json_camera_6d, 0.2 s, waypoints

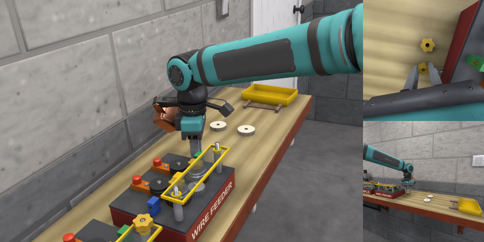R 39 87 863, 9 90 42, -16 43 -89, 26. Camera 1350, -9 -90 -42
{"arm": {"position": [0.039, 0.087, 0.863], "rotation": [0.983, -0.013, -0.183, -0.160, 0.428, -0.889], "gripper": 0.026}}

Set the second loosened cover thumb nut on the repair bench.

{"arm": {"position": [0.040, 0.096, 0.867], "rotation": [0.983, -0.008, -0.185, -0.163, 0.430, -0.888], "gripper": 0.000}}
